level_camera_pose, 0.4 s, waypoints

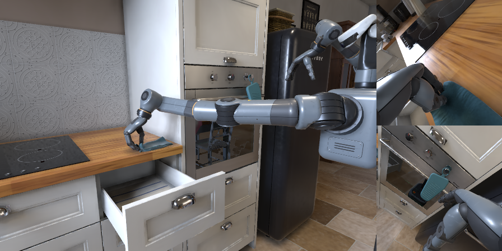R 543 -16 1074, 0 100 0, -60 0 80, 96, tips 17 -13 122, 29 106 123, 6 107 125, -18 107 121. L -232 274 923, 16 98 8, 89 -18 41, 2, tips 17 -32 123, 24 -52 125, 6 -50 126, -13 -47 121. Camera 1201, 0 19 98, 100 1 0
R636496518500600500440500580096t500500500i500500500m500500500r500500500 L442568481516598508589482541002t500500500i500500500m500500500r500500500

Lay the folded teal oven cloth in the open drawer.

R635496519500600500440500580096 L443562480515599507590484541000t500488496i499507497m500506497r499499500
